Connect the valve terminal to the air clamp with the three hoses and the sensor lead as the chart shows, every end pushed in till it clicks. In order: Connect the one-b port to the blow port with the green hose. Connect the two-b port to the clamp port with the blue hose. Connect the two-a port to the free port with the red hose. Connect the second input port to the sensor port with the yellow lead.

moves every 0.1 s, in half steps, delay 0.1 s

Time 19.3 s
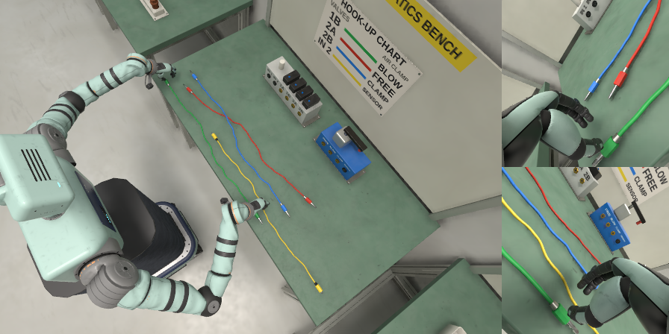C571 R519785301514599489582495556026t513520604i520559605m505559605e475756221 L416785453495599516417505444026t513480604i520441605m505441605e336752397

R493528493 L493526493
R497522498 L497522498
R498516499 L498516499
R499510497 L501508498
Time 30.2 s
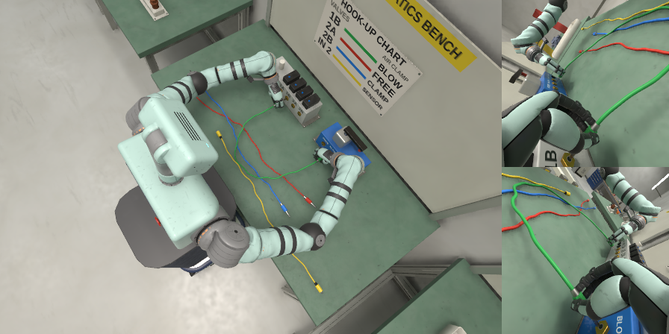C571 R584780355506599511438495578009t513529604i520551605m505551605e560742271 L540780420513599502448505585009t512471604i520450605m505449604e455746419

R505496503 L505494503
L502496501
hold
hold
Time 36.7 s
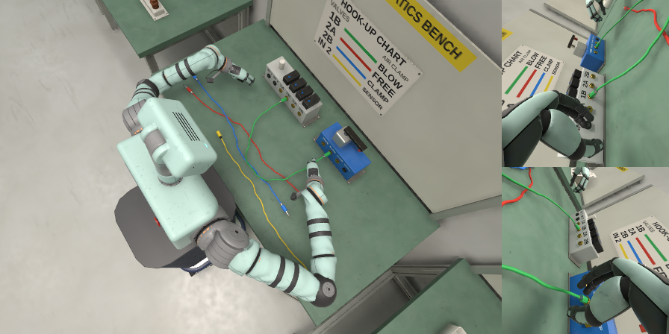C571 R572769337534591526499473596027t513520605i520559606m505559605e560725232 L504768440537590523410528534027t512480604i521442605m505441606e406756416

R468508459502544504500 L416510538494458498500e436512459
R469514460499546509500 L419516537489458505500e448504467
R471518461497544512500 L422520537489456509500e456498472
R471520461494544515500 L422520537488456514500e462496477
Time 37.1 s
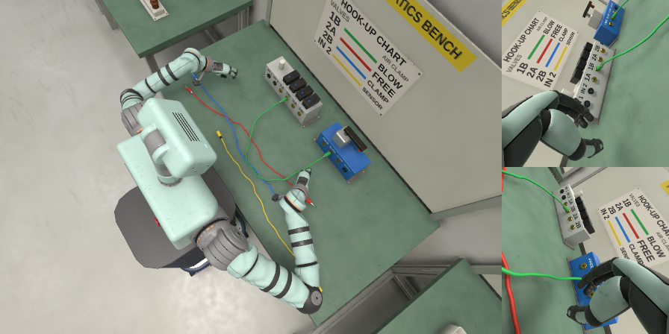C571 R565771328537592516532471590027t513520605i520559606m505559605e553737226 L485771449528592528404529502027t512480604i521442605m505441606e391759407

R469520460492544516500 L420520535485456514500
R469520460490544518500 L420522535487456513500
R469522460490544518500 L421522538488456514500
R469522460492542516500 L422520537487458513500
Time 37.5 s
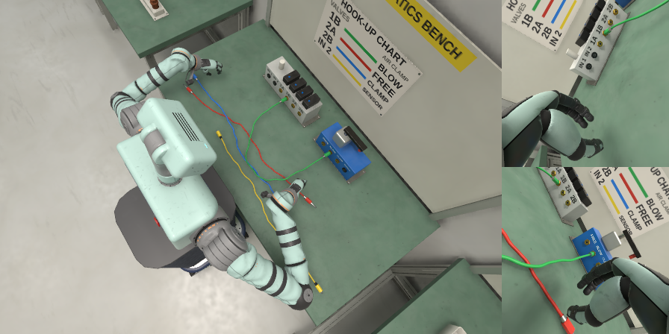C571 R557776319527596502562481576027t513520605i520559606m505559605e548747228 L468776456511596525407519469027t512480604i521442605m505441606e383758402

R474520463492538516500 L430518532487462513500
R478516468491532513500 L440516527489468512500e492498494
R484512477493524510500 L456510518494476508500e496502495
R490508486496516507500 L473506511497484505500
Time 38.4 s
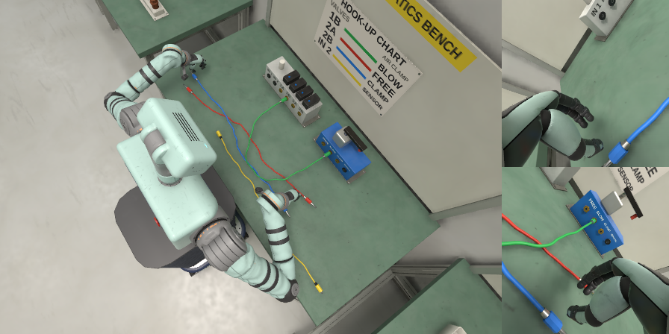C571 R551781310513599490584495553027t513520605i520559606m505559605e540760231 L451781464495599516420505440027t512480604i521442605m505441606e378755400

hold
L501498498
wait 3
R490508493e467528499 L494506491
R483518489e430556496 L487516487
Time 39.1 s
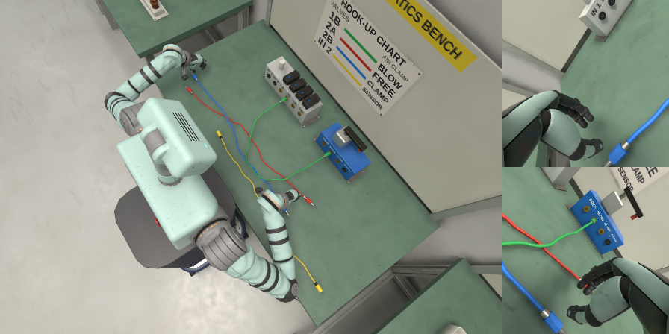C571 R551781310513599490584495553027t513520605i520559606m505559605e540760232 L451781464495599516420505440027t512480604i521442605m505441606e378756400

R478526483500502500500e430544489 L481526482500502500500
R476534481e457516478 L479532481
R483534489e483498479 L487532487
R495530494 L495528494
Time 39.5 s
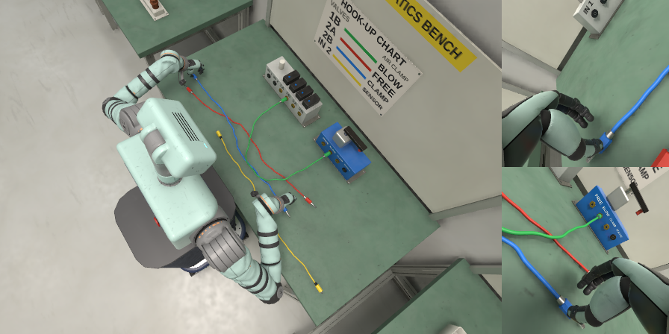C571 R546787308512599489585495553027t513520605i520559606m505559605e527768229 L448787461495599515420505440027t512480604i521442605m505441606e376758395

R499520497 L499520497
R498510499 L499510497
R499504497 L498502499
L498498499
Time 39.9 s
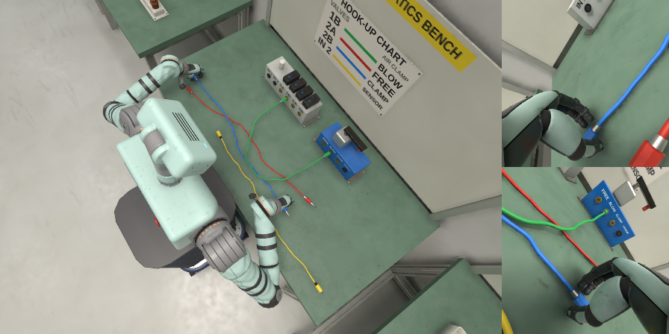C571 R545793307512599489585495553027t513520605i520559606m505559605e526767226 L447793460495599515420505441027t512480604i521442605m505441606e376760392

Ri500499499
Rt500503500i500495499m500497500 Lt500497500i499501500m500504499
Rt500505500i500493500m500495500 Lt500495500i499504500m500506499
Ri500495500m500495500
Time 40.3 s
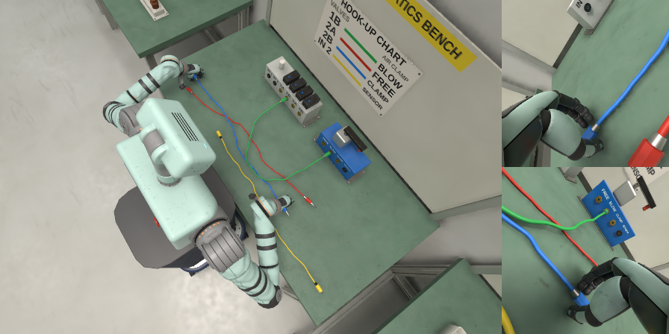C571 R545793307512599489585495553025t513520604i520558605m505559606e526767226 L447793460495599515420505440026t513480604i520442605m505442606e376760392

Rt500505500i500495500m500494500 Lt500495500m500505500
Rt500505500i500494500m500494500 Lt500496500i500503500m500504500
Rt500506500m500494500 Li500503500m500504500
Rt500506500i500494500m500494500 Lt500496500i500503500m500505500
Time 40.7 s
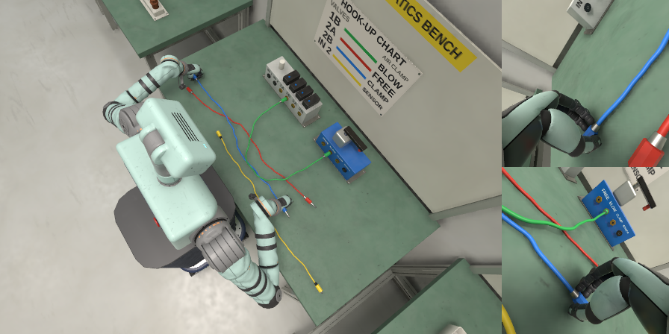C571 R545793307512599489585495553016t513523605i520551606m505552606e526767226 L447793460495599515420505440015t513475604i520446605m505448605e376760392

Rt500507499i500494499m500494499 Lt500501500i500504500m500499500
Ri500497499m500498499
Rt501514496i499495498m500495497 Li500504501
Rt502521492i498493496m500493495 Li500504500
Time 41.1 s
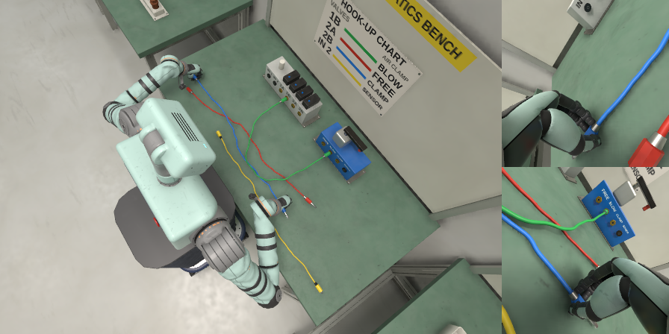C571 R545793307512599489585495553011t513524606i520547606m505548606e526767226 L447793460495599515420505440013t513475605i520450605m506448605e376760392

Rt502523491i498492496m500492495 Lt500498500i500500499m500501500
Ri498490496m499490495 Lt501492498i500502498m500503499
Rt502521493 Lt501490498i499502499m500504499
Li499503499
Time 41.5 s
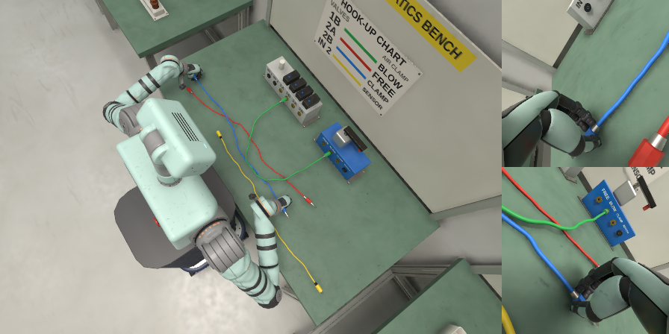C571 R545793307512599489585495553009t513527604i520547605m506549605e526767226 L447793460495599515420505440012t512475605i520451605m506449605e376760392

Lt501491498i499505499m499505498
Lt501490497i499506498
Lt501489496i499507498m499506497
Lt501487496i499508498m500507497
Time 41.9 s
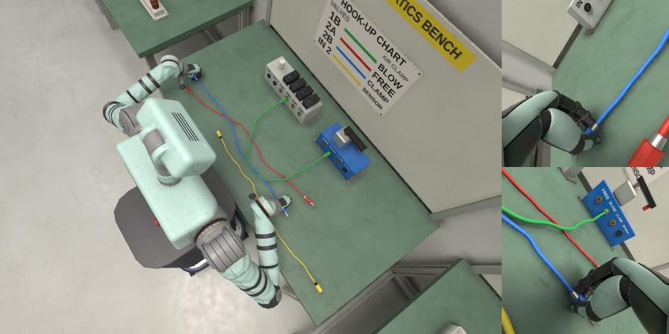C571 R545793307512599489585495553008t512527605i521547605m505548605e526767226 L447793460495599515420505440010t513472604i520451605m505449605e376760392

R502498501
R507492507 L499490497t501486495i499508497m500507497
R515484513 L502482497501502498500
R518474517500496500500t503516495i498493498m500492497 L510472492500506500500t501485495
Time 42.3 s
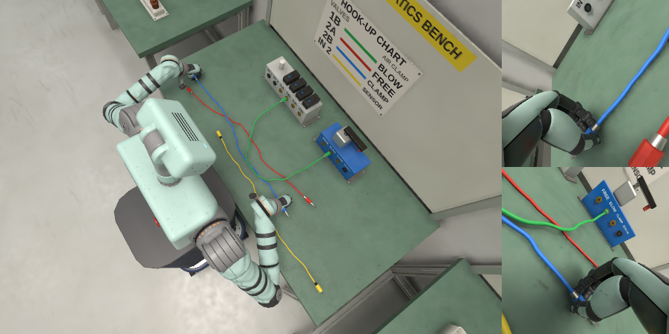C571 R546792308512599489585495553008t512526605i520547605m505548605e527767227 L447792460495599515420505440009t513473604i520452605m505450605e376760393

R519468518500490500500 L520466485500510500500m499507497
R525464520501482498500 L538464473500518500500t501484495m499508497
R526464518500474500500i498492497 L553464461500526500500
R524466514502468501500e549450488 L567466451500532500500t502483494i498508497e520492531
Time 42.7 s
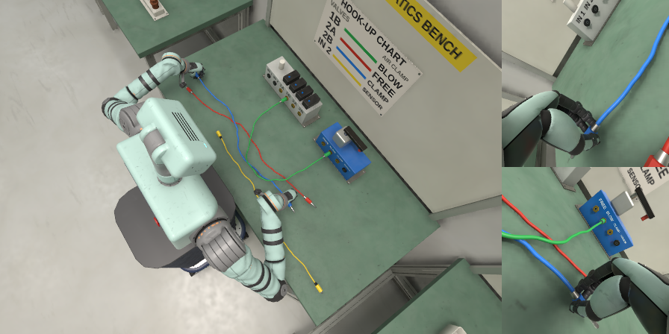C571 R551786312513599490580495559009t513526605i520547606m506548606e532766231 L452786457496599516415505448009t512472604i520452605m505450605e376757396

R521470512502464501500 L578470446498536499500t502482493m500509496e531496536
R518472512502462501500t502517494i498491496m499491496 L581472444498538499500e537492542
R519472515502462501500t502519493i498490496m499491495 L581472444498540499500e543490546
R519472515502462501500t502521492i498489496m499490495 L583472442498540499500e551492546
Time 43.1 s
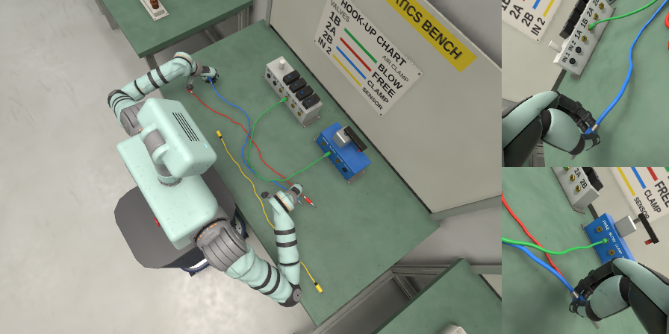C571 R556780316515599494562496578009t513526605i520547606m506548606e542755228 L469780446500599516404505471009t513472604i520452605m505450605e382755404

R519474515502462501500 L583472442497538501500e559492545
R524474521502462501500 L581472444497538501500e566494542
R529476525502460501500 L581476444498540499500e572498537
R532482524502460501500 L583482442498540499500e578502531
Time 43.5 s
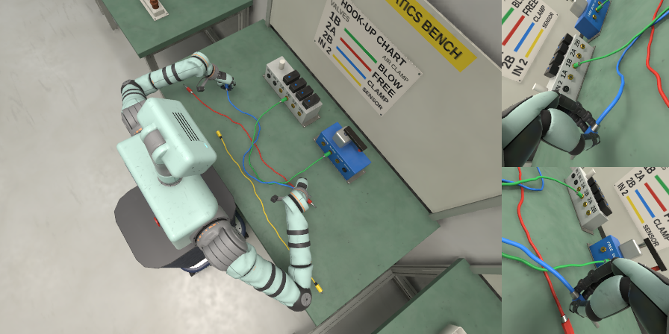C571 R561775321515599499536496593008t513526605i521546606m505548605e548746227 L487775434504599515400504501009t513472604i520452605m505450605e395753414

R532486524502462501500 L583486442498540499500e585504524
R531492526502462501500 L584492444497540498500e590506517
R531496526502460501500 L585496442497540498500e594508508
R531500526500460500500 L584498441498540499500e598508501
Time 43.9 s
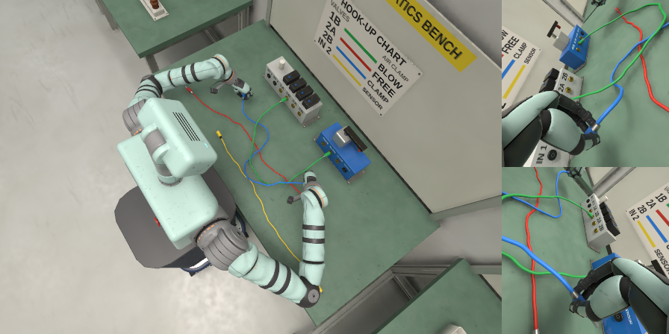C571 R568772327514599504507495600008t513526605i521546606m506548605e553741231 L506772422508599512405504531009t513472604i520452605m505450605e413754420

R531500526500462500500 L584498441498540499500e600504495
R531500526500462500500 L584500444498540499500e602500489
R531500526500460500500 L584500444498540499500e602496485
R531502526502460501500 L581500444498538499500e599494478
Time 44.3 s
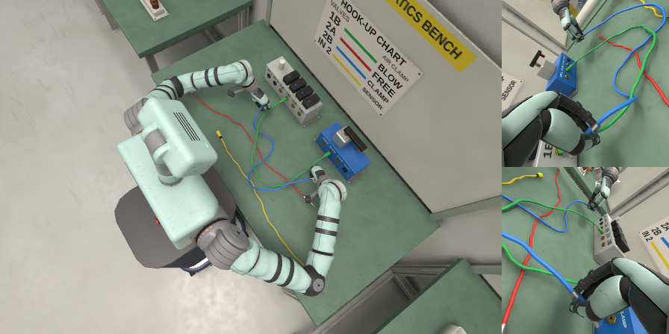C571 R576773333511599507477496597008t513526605i521546606m506548605e557740239 L525773409511599508419504558009t512472604i520452605m505450605e435754420

R531502526502464501500 L579502447498536499500
R529506525501468498500 L570506461498532499500
R528512524499474497500 L557512473499528497500
R523514520500480500500 L542516488501520498500
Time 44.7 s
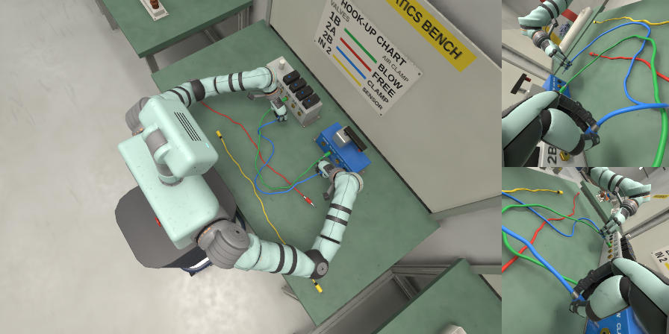C571 R583775339508599511450494587008t513526605i521546606m506548605e560740251 L543774398512599503438505578009t512472604i520452605m505450605e456751415

R519514515500486500500 L529518500501512498500
R512512511499492497500 L515514506499506497500
R505508506 L507508504498504499500
R502502501t502519494i497491496m499492496 L501502503500502500500
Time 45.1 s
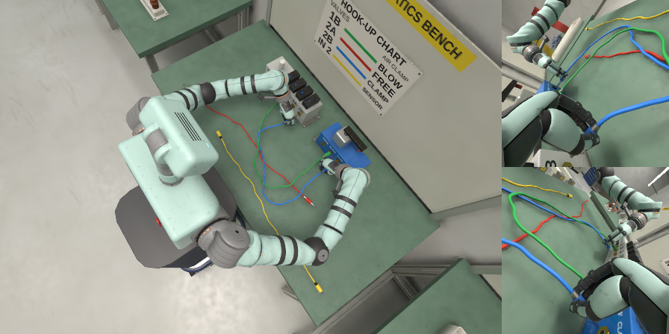C571 R588779343506599511440495580008t513526605i521546606m506548605e561741260 L551779397513599502448505585009t512472604i520452605m505450605e464750410

R498498499500500500500t502516495i497492496m499493497
R498496499
Ri498492497
hold
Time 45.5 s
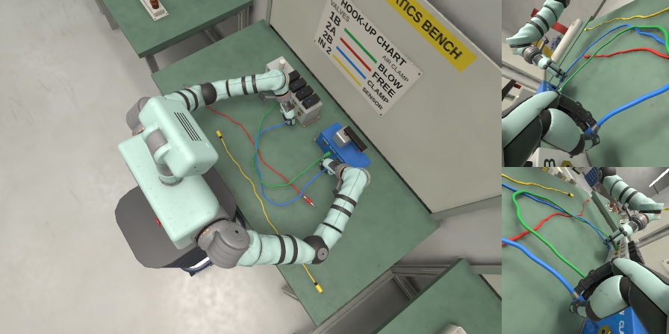C571 R588779343506599511440495580009t513526605i520547605m505548605e561741261 L551779398513599502449505586009t512472604i520452605m505450605e465749410

hold
R497496501 L497496501
hold
hold
hold
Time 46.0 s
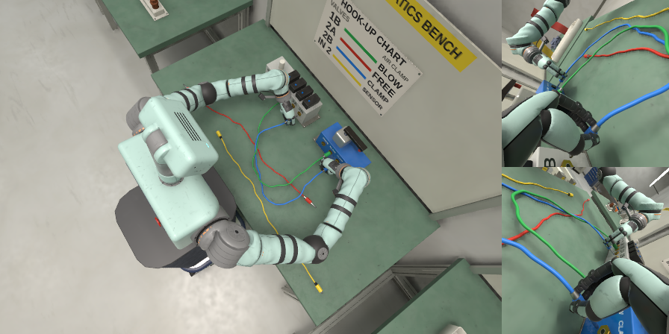C571 R588779344507599511440495580009t513526605i520547606m505548606e561741261 L551779398513599502449505586009t512472604i520452605m505450605e465749410

hold
hold
hold
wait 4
R499496504 L499500504500494500500t503482494m499510495
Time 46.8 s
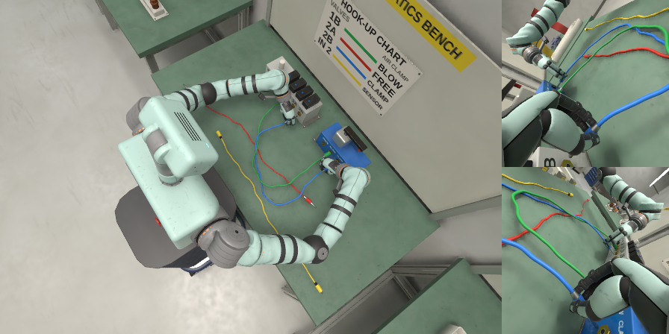C571 R588779344507599511440495580009t513526605i520547606m505548606e561741261 L551779398513599502448505586009t512472604i520452605m505450605e465749410

R504496508500498500500 L503504507500490500500
R508498510 L509502508500490500500
R509498511 L510500510
R509496508 L509498508
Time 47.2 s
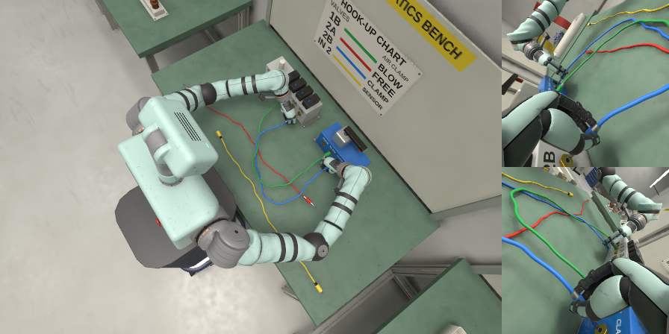C571 R590779345506599511439495579009t513526605i520547606m505548606e561740264 L552780400512599502444505583009t512472604i520452605m505450605e465749410

R507496504 L507496504
L502496501501498498500
hold
hold
